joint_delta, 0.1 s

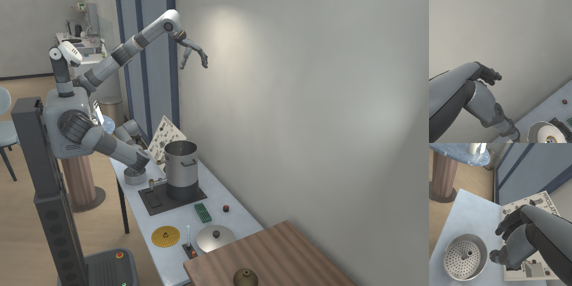R joints 49 7 -82 99 30 -58 31, 336 259 233, 0 1 -100, 29 96 1, 32, tips 17 23 123, 26 71 125, 6 71 124, -13 40 66. L joints 121 32 -67 40 -98 93 -146, 631 -24 780, 0 0 -100, -100 0 0, 96, tips 17 13 122, 29 -106 123, 6 -107 125, -18 -107 121. Torso joints 785. Base. Camera 174 -1391 1115, 34 82 -46, 93 -38 2

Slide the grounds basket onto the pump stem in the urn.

R460470460427450553510501t500500500i500500500m500500500r500500500 L500499500499500500500500 B500500500
